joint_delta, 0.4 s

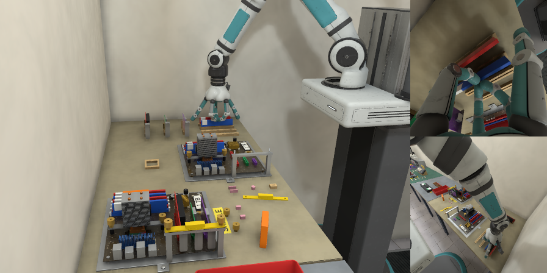R joints 32 32 117 2 32 -123, 453 -240 837, 0 3 -100, 2 100 3, 5, tips 0 -10 133, 95 -31 143, 6 9 134, -7 9 133, -97 -31 142. Torso joints 673. Base. Camera 760 1122 1332, -17 -91 -38, -98 18 1

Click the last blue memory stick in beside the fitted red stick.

R468428510501560533495t500505496i499500501m496495495r503496496l496499498 B500500500
